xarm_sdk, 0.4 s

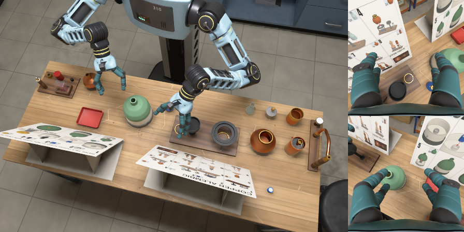R 444 -24 246, 50 38 -78, 60 -80 0, 72, tips 19 -43 131, 19 45 132, -19 45 132, -19 -45 131. L 478 251 230, 58 -23 -78, -37 -93 0, 112, tips 19 66 131, 19 -66 131, -19 -66 131, -19 66 131. Base. Camera 800 476 1214, -33 -21 -92, -43 90 -5
right.set_servo_cartesian([444.2, -23.5, 246.0, 179.8, -38.6, 37.3])
right.set_gripper_position(549)
right.move_thumb(18.6, -43.4, 131.4)
right.move_index(18.6, 45.0, 131.5)
right.move_middle(-18.6, 45.0, 131.5)
right.move_ring(-18.6, -45.1, 131.5)
left.set_servo_cartesian([478.4, 250.9, 230.4, 180.0, -38.4, -21.9])
left.set_gripper_position(850)
left.move_thumb(18.6, 66.1, 131.0)
left.move_index(18.6, -66.1, 131.0)
left.move_middle(-18.6, -66.1, 131.0)
left.move_ring(-18.6, 66.1, 131.0)
base.move(0.0, 0.0, 0.0)

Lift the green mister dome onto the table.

right.set_servo_cartesian([437.7, 43.5, 235.9, 180.1, -39.2, 55.5])
right.set_gripper_position(357)
right.move_thumb(18.6, -31.8, 131.4)
right.move_index(18.6, 34.0, 131.6)
right.move_middle(-18.6, 34.0, 131.6)
right.move_ring(-18.6, -34.0, 131.5)
left.set_servo_cartesian([478.4, 251.2, 230.4, 179.9, -38.5, -21.8])
left.move_index(18.6, -66.2, 131.0)
left.move_middle(-18.6, -66.2, 131.0)
